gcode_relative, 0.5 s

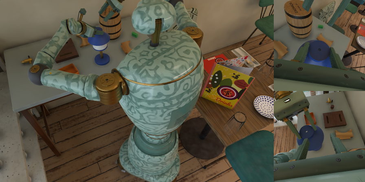R 564 -48 1108, 19 71 -68, 98 -18 8, 60. L 531 19 1058, 16 -79 -59, -98 -20 0, 55. Base. Camera -384 491 1850, 45 -38 -81, -63 -78 2

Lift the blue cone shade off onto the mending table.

T1 G91 G1 X-25.9 Y9.4 Z-24.5 A-0.4 B2.8 C-7.1 S59.8
T2 G91 G1 X24.9 Y49.8 Z54.1 A0.2 B0.1 C10.0 S45.2
